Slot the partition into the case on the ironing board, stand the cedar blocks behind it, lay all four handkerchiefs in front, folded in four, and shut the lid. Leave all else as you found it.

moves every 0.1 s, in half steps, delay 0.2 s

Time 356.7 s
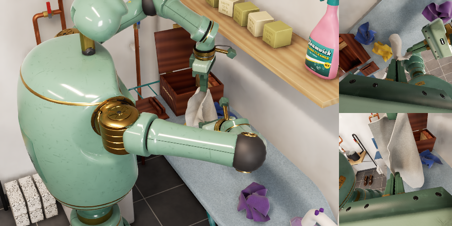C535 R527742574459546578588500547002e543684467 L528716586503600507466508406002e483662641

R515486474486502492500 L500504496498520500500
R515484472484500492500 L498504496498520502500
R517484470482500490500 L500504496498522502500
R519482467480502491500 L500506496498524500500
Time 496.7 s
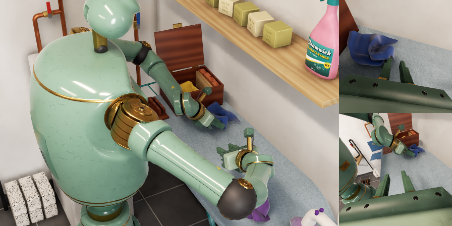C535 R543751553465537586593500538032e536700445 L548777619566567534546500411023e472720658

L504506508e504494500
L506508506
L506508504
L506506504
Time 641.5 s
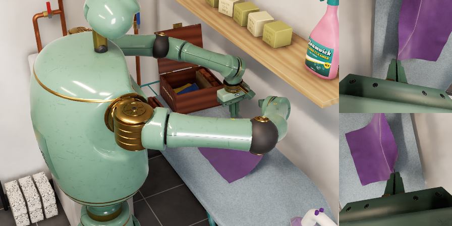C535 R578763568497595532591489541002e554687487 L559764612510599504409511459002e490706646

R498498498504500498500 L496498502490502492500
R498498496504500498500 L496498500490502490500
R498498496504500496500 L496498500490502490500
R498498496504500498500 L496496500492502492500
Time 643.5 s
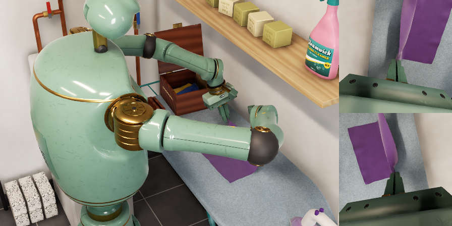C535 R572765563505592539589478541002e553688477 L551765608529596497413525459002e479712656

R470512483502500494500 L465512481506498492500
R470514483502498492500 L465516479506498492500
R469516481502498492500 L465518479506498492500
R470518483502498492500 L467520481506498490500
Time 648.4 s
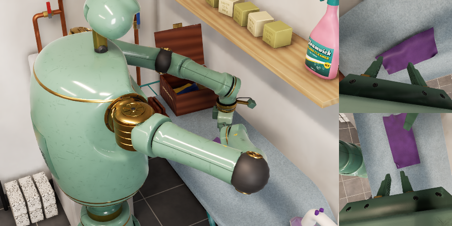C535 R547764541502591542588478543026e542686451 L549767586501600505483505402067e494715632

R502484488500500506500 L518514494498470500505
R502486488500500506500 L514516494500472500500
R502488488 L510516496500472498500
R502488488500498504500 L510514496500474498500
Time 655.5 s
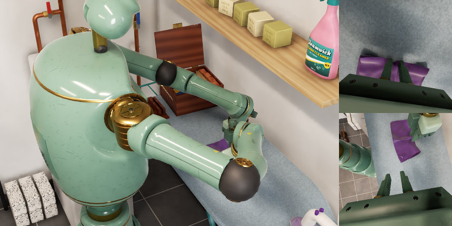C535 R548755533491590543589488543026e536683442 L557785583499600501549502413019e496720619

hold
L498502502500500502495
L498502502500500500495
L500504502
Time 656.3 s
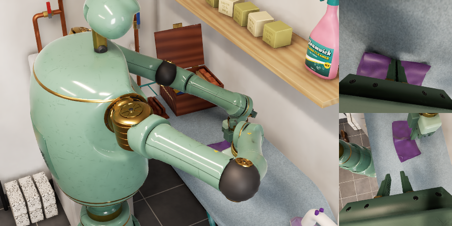C535 R548755533491590543589488543026e536683442 L557785583499600501549501413003e496720619

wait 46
L500500500
L500496500
L500492500
L500486502
L498484500
L498482500
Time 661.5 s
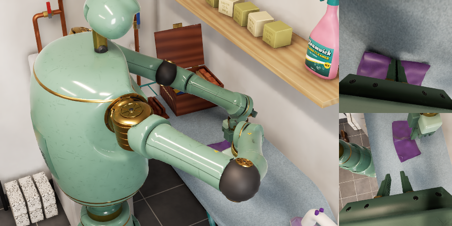C535 R548755533491590543589488543026e536683442 L557784583499600502549502413003e496720619

L500480500
L500480500
L500482500
L500486500
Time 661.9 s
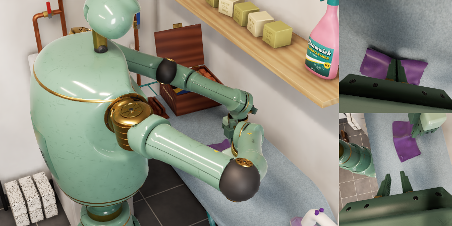C535 R548755533491590543589488543026e536683442 L557780583500600502549502413003e496718621

L500488500
hold
hold
hold
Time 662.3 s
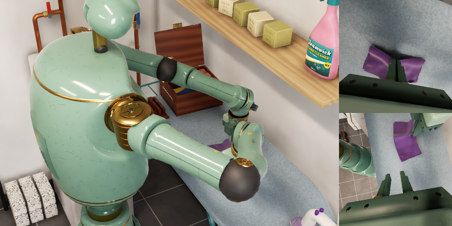C535 R548755533491590543589488543026e536683442 L557777583500600501549502413003e497717621

hold
L498494500
L498490500
L498486500
L498484500498500502500
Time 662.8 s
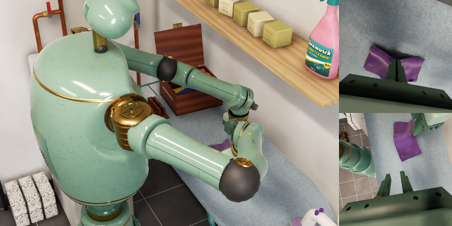C535 R548755533491590543589488543026e536683442 L557776583500600502549502413003e497717622

L500484500
L500488500
L498498498
L498508500
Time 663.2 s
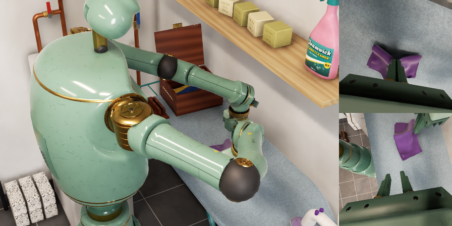C535 R548755533491590543589488543026e536683442 L557773583499600501549501413003e497715622

L498514500
L500516500
L500516500
L500512500500500500532
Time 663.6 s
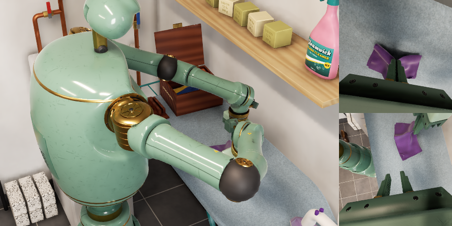C535 R548755533491590543589488543026e536683442 L557775583499600501549501413003e497716622

L498502500
L498494500500500498540
L496490498500502498519
L492490496500502500516
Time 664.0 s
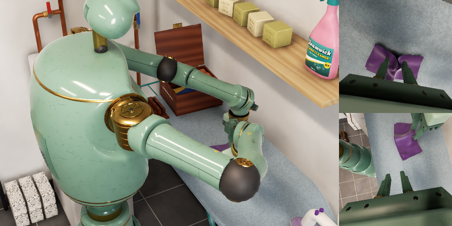C535 R548755533491590543589488543026e536683442 L557777582499600501549501413048e497717621

L490492494
L488494492
L486496490
L484498492500502500500
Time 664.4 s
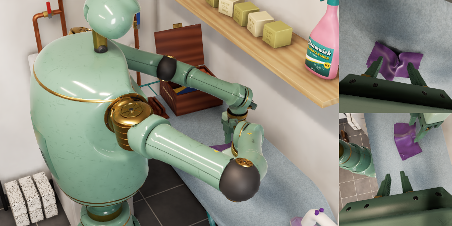C535 R548755533491590543589488543026e536683442 L555775581499600501549501413067e496717623

L486498492
L488498492
L490500492
L490500494500502500500
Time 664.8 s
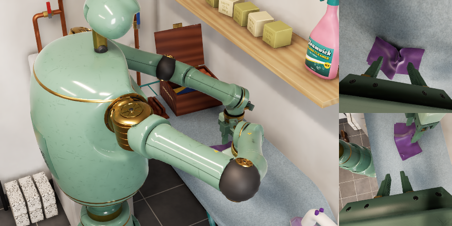C535 R548755533491590543589488543026e536683442 L552775580499600501548501412067e496717624

hold
hold
hold
L498508498500502500500
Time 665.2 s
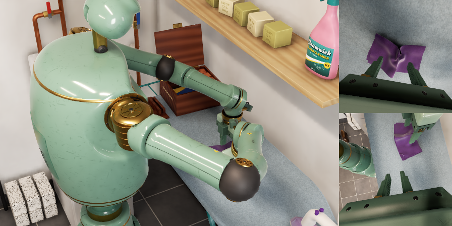C535 R548755533491590543589488543026e536683442 L551775579499600501547501412067e495718625

L496518496502504500500
L494528494502506500500
L496532494500506500500
L496528498
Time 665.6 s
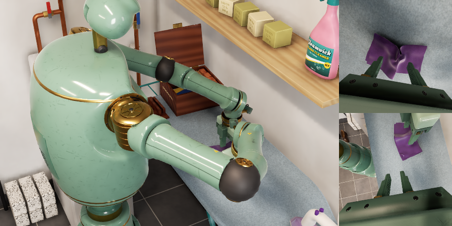C535 R548755533491590543589488543026e536683442 L551778578499600502545502411067e495719624

L498522500500502500500
L498514500
hold
hold
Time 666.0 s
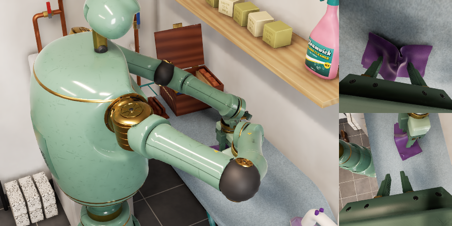C535 R548755533491590543589488543026e536683442 L550784578499600501543502410067e494721622

L500498502500500500485
hold
hold
hold
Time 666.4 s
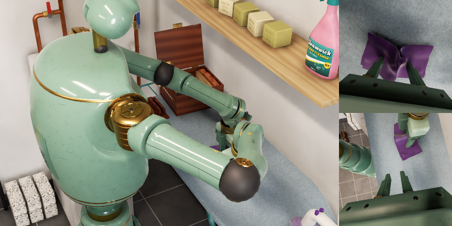C535 R548755533491590543589488543026e536683442 L550784578499600502543502410051e494722622

L498500500500500500485
hold
hold
hold
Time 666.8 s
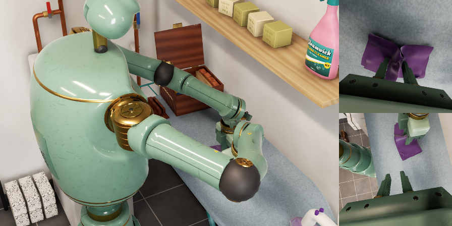C535 R548755533491590543589488543026e536683442 L550784578499600502543502410037e494722622

L500498498500500500490
L500498498500500500490
L500498500500500500493
hold
hold
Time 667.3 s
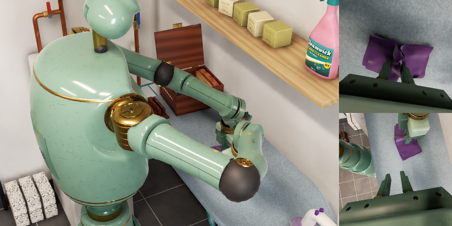C535 R548755533491590543589488543026e536683442 L550784578499600502543502410027e494722622

hold
L498500500500500500490
L498500500500500500490
L500500500500500500495
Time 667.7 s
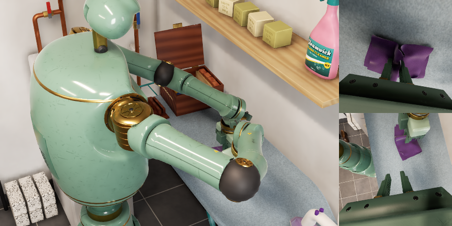C535 R548755533491590543589488543026e536683442 L550784578499600502543502410009e494722622

hold
hold
hold
hold
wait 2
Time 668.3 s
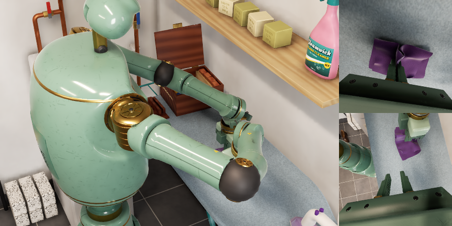C535 R548755533491590543589488543026e536683442 L550784578498600502543502410003e494722622

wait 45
L498488500500500498500
L498476500
L500468500
L500464498
L498460498
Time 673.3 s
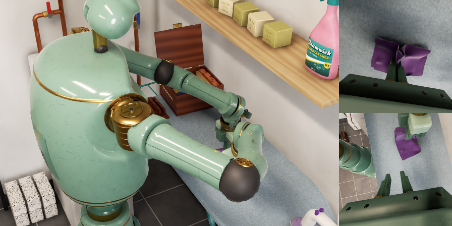C535 R548755533491590543589488543026e536683442 L550781578499600502543502410003e494721623

L498454500498502498500
L498450502
L498448506500502498500
L498450506500502498500
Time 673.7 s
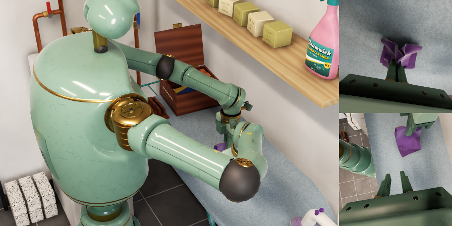C535 R548755533491590543589488543026e536683442 L550772578500600501542500409003e495717625

L496452506502502496500
L494458508502502496500
L494464512502504494500
L496470512502502494500
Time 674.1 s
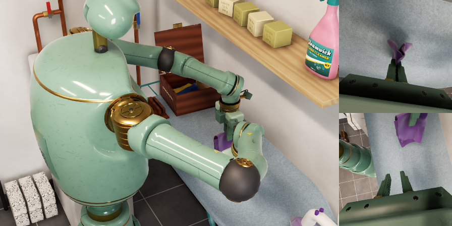C535 R548755533491590543589488543026e536683442 L550761579503600501541500409003e497711629

L496476510504502496500
L496486504
L498494502
hold
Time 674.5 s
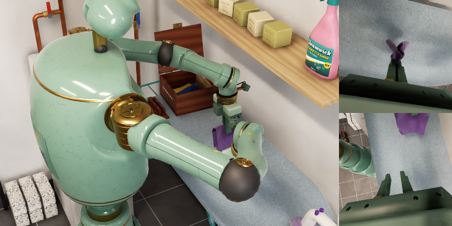C535 R548755533491590543589488543026e536683442 L549755581507600503539500408003e496708633

hold
hold
hold
hold
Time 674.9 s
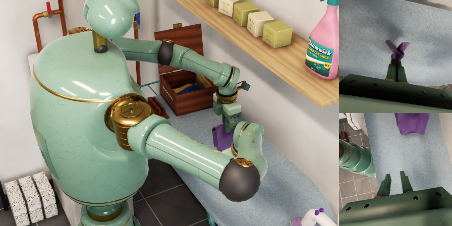C535 R548755533491590543589488543026e536683442 L549755581507600503539500408003e497707633

hold
hold
hold
hold
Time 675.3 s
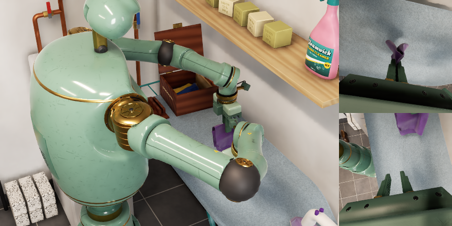C535 R548755533491590543589488543026e536683442 L549755581507600503539500408003e497707633

hold
hold
hold
hold
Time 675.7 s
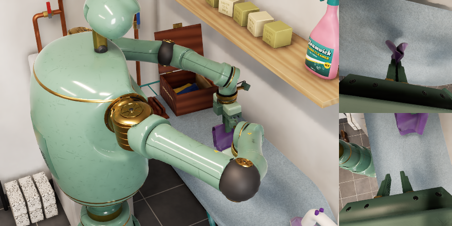C535 R548755533491590543589488543026e536683442 L549755581507600503539500408003e497707633

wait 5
L494490512500500498500
L489480524502500494500
L485476532502500494500
L483478532502502494500
L483476534504502494500e483494534
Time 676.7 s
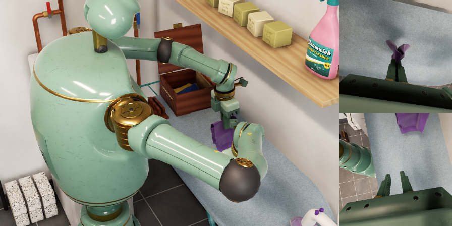C535 R548755533491590543589488543026e536683442 L547753585509599504539500408003e495706636

L483474536504502494500
L481472539504502494500
L479472541504500494500
L477474545504500494500
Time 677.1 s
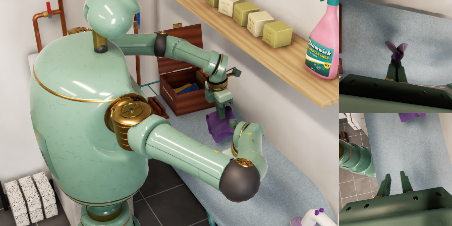C535 R548755533491590543589488543026e536683442 L544747592514599506538500407003e492704644

L475474551504502494500
L473476555504500494500
L472476559504500494500
L472476563504500494500e455494547
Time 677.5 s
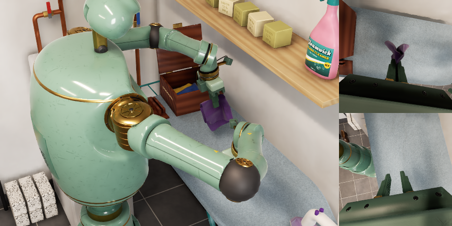C535 R548755533491590543589488543026e536683442 L539742602520598508537500407003e486701654

Re502494502 L470476565504500494500e449494547
L468476565504500494500e445492545
L468474567504500494500e441490544
L468484571
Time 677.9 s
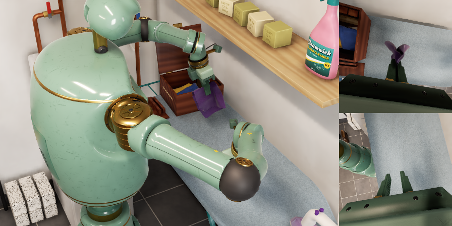C535 R548755533491590543589488543026e536683442 L533737616525596510537500407003e476699664

L468490573502500498500
L468494573
L468496573
L470496571
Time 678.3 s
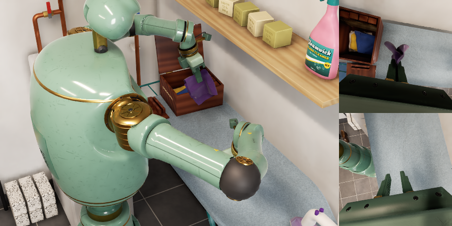C535 R548755533491590543589488543026e536682443 L526734631527595511537501407003e462697673

L470496571502498500500
L472498569
L474502565504498502500e448504511
L478506563506498504500
